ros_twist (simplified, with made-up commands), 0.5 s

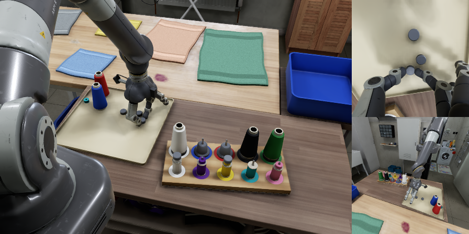R 621 124 847, -1 0 -100, 99 -14 -1, 20, tips 0 -23 176, 30 113 166, 0 21 178, -30 114 166. Base. Camera -98 -311 1620, 68 28 -68, 39 -92 0

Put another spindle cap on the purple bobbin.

twist: {linear: {x: -0.007, y: -0.014, z: 0.066}, angular: {x: 0.00, y: 0.00, z: 0.01}}
gripper: {position: 0.005}
thumb: {thumb_x: 0.000, thumb_y: 0.000, thumb_z: 0.000}
index: {index_x: 0.000, index_y: -0.014, index_z: 0.007}
middle: {middle_x: 0.000, middle_y: 0.000, middle_z: 0.000}
ring: {ring_x: 0.000, ring_y: -0.018, ring_z: 0.008}
cmd_vel: {linear: {x: 0.000, y: 0.000}, angular: {z: 0.000}}
